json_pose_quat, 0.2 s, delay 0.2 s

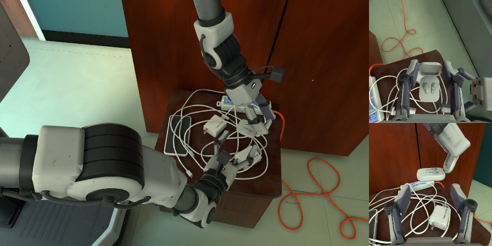R 636 121 558, 42 91 -1, 91 -42 -1, 72. L 689 144 629, 61 -28 -74, -38 -92 3, 43. Camera 549 -304 1176, -9 60 -79, 99 15 0
{"right": {"position": [0.636, 0.121, 0.558], "rotation": [0.383, -0.599, -0.381, -0.591], "gripper": 0.072}, "left": {"position": [0.689, 0.144, 0.629], "rotation": [0.083, 0.916, -0.176, 0.351], "gripper": 0.043}}

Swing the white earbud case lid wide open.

{"right": {"position": [0.610, 0.064, 0.559], "rotation": [0.385, -0.597, -0.382, -0.591]}, "left": {"position": [0.704, 0.172, 0.614], "rotation": [0.063, 0.954, -0.042, 0.291], "gripper": 0.034}}
